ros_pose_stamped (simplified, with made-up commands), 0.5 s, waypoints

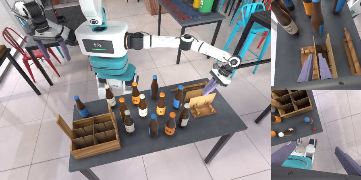R 333 -166 453, 0 0 -100, 0 -100 0, 128. L 190 712 148, 19 -42 -89, -91 -42 0, 18. Base. Camera 951 466 936, -66 -20 -73, -22 97 -7
right_pose: {position: {x: 0.3334, y: -0.1659, z: 0.4531}, orientation: {x: -1.000, y: 0.000, z: 0.000, w: 0.001}}
right_gripper: {position: 0.1280}
left_pose: {position: {x: 0.1895, y: 0.7117, z: 0.1480}, orientation: {x: 0.818, y: -0.525, z: 0.197, w: 0.128}}
left_gripper: {position: 0.0178}
base: {forward: 0.0000, left: 0.0000, turn_left: 0.000}

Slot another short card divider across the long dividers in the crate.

right_pose: {position: {x: 0.3335, y: -0.1659, z: 0.4530}, orientation: {x: -1.000, y: 0.000, z: 0.000, w: 0.001}}
left_pose: {position: {x: 0.1900, y: 0.7116, z: 0.1037}, orientation: {x: 0.819, y: -0.526, z: 0.194, w: 0.125}}
